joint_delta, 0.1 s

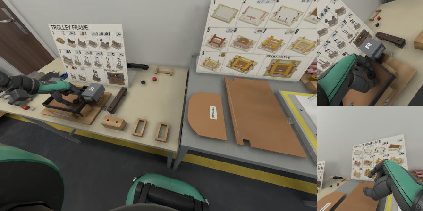R joints 3 40 40 117 108 -63 4, 471 -324 988, 26 84 -48, 90 -2 44, 17, tips 15 24 124, 15 69 126, 7 43 74, -10 40 66, -21 39 60. L joints -32 55 58 112 88 -72 -30, 389 499 826, -1 0 -100, -93 36 1, 20, tips 17 -31 124, 23 -66 125, 6 -66 125, -10 -40 63, -21 -39 57. Torso joints 157. Base. Head 14 40. Camera 184 21 1188, 57 19 -80, 24 -97 -6

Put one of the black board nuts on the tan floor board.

R500500500500500500500499t500500500i500500500m500500500r500500500l501500500 L474464508596321534805503t499501500i500499500m500498500r500500500l500500500 B500500500
